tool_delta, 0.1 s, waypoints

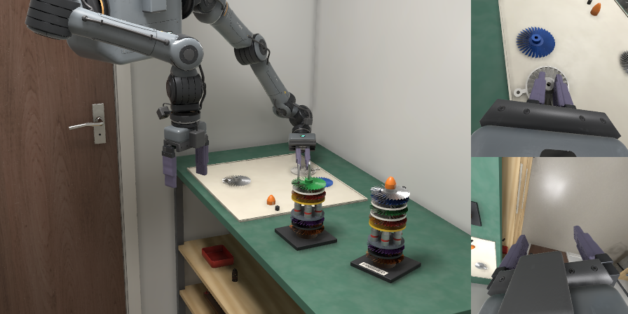R -111 584 1535, 0 100 0, -63 0 -78, 94. L 245 862 2371, 0 64 -77, -100 0 0, 19. Base. Camera 893, 0 33 94, 100 0 0

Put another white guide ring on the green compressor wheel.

R500500500 L515500494500500500481 B500500500
